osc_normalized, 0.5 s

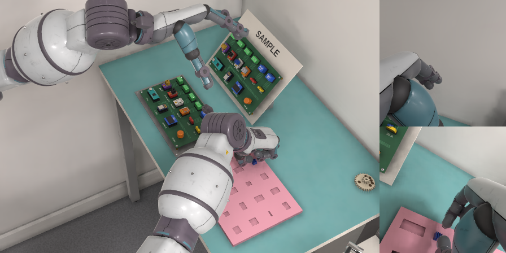R 802 -395 850, 4 2 -100, 85 -52 2, 5, tips 24 40 134, 27 77 135, 9 54 93. L 709 -326 1265, 21 -72 -66, -97 -10 -21, 119, tips 21 14 152, 30 -130 154, 6 -130 154. Base. Camera 35 -747 1988, 51 38 -77, 60 -80 0

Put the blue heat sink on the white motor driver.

[0.006, -0.007, -0.078, 0.004, -0.006, 0.000, 0.91, 0.000, 0.000, 0.000, 0.000, 0.000, 0.000, 0.000, 0.000, 0.000, 0.000, 0.000, 0.000, 0.000, 0.000, 0.000, -1.00, 0.000, 0.000, 0.000, 0.000, 0.000, 0.000, 0.000, 0.000, 0.000, 0.000, 0.000, 0.000]
